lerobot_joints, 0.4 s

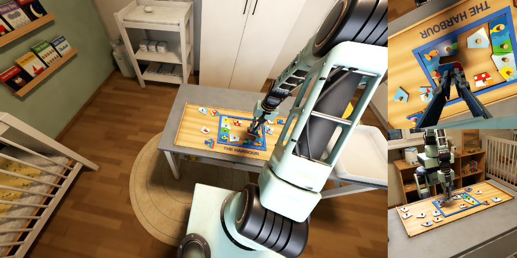R joints 12 39 0 109 0 32 -5, 487 -96 74, 0 0 -100, 12 99 0, 11. Torso joints 363. Base. Camera -11 149 727, 54 11 -83, 20 -98 0
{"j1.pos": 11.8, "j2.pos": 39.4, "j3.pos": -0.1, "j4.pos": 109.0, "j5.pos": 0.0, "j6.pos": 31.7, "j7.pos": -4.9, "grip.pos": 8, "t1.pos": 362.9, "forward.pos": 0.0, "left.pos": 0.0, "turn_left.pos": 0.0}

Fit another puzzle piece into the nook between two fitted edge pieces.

{"j1.pos": 10.9, "j2.pos": 41.4, "j3.pos": -1.0, "j4.pos": 110.7, "j5.pos": 1.3, "j6.pos": 27.9, "j7.pos": -1.7, "grip.pos": 0, "t1.pos": 362.9, "forward.pos": 0.0, "left.pos": 0.0, "turn_left.pos": 0.0}
